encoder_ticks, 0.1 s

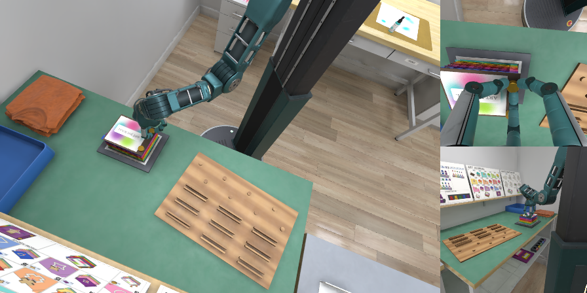R joints -26 18 86 -41 -99 -102, 478 115 99, 0 0 -100, -48 88 0, 16, tips 0 -18 151, 14 8 151, -14 8 152. Torso joints 836. Base. Camera 450 560 863, -25 -39 -89, -96 25 15
1754,2258,3030,1587,921,890,16,0,-18,151,14,8,151,-14,8,152,836,0,0,2048

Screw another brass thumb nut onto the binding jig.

1757,2286,2989,1579,848,993,3,0,-18,151,13,7,151,-13,7,151,836,0,0,2048
